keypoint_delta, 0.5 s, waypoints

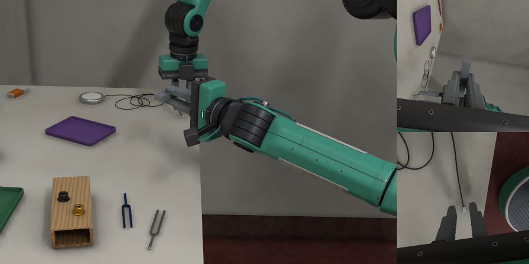R -21 553 1403, 0 100 -1, 97 0 25, 21. L -37 435 1149, -72 0 70, 1 -100 0, 12. Camera 584, 1 41 91, 100 -3 0

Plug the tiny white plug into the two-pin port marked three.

R500509500496500498504500501 L499500499502510502502487502
